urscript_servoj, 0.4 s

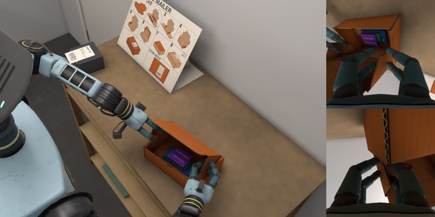R joints -12 35 -23 110 -162 1 104, 502 -137 107, 86 50 -14, -48 87 11, 0, tips 19 -7 130, 19 7 131, -19 8 131, -19 -6 130. L joints 53 53 -79 127 -142 56 172, 442 64 121, 47 -41 -78, 8 90 -43, 22, tips 19 19 131, 19 -19 131, -19 -19 131, -19 22 131. Torso joints 802. Base. Camera 83 -454 1018, 39 50 -77, 79 -61 0
servoj([-0.2151, 0.6175, -0.4019, 1.9244, -2.8226, 0.0250, 1.8137]) # right
rq_move(255) # right
set_thumb([0.019, -0.007, 0.130]) # right
set_index([0.019, 0.007, 0.131]) # right
set_middle([-0.019, 0.008, 0.131]) # right
set_ring([-0.019, -0.006, 0.130]) # right
servoj([0.9224, 0.9207, -1.3845, 2.2143, -2.4810, 0.9698, 3.0043]) # left
rq_move(205) # left
set_thumb([0.019, 0.019, 0.131]) # left
set_index([0.019, -0.019, 0.131]) # left
set_middle([-0.019, -0.019, 0.131]) # left
set_ring([-0.019, 0.022, 0.131]) # left
set_torso([0.802])
set_base([0.000, 0.000, 0.0000])

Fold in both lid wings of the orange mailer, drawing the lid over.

servoj([-0.2150, 0.6203, -0.4041, 1.9215, -2.8210, 0.0161, 1.8150]) # right
set_thumb([0.019, -0.001, 0.128]) # right
set_index([0.019, -0.010, 0.121]) # right
set_middle([-0.019, -0.010, 0.121]) # right
set_ring([-0.019, 0.006, 0.125]) # right
servoj([0.9163, 0.9280, -1.3686, 2.2527, -2.4867, 1.0092, 3.0218]) # left
rq_move(188) # left
set_thumb([0.019, 0.023, 0.131]) # left
set_index([0.019, -0.023, 0.131]) # left
set_middle([-0.019, -0.024, 0.131]) # left
set_ring([-0.019, 0.023, 0.131]) # left
set_base([0.000, 0.000, -0.0002])
